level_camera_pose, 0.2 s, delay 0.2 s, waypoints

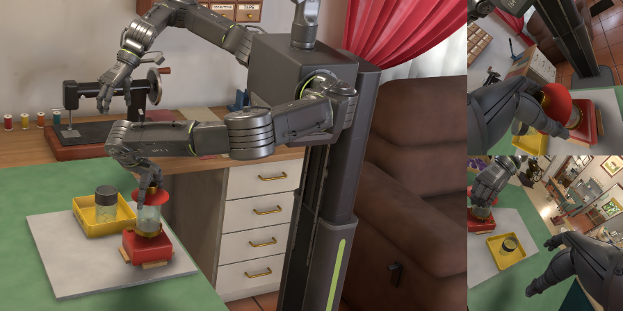R -245 645 1609, 0 100 0, -59 0 -81, 78, tips 13 -6 105, 20 85 105, 5 84 105, -8 34 55, -18 32 50. L -122 762 1348, -1 100 -1, -43 -1 -90, 79, tips 20 7 104, 14 -88 104, 0 -81 106, -11 -78 102, -24 -80 90. Base. Camera 1793, 5 42 90, 99 -11 0
R439661652500600500441500419078t500500500i500500500m500500500r500500500l500500500 L469690587499600499457499410079t500500500i500500500m500500500r500500500l500500500 B500500500

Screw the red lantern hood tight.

R439661652500600500441500419077t500501500r500499499 L470691587499600500453500412065t485448495i504533503m504512499r501502500l500500501
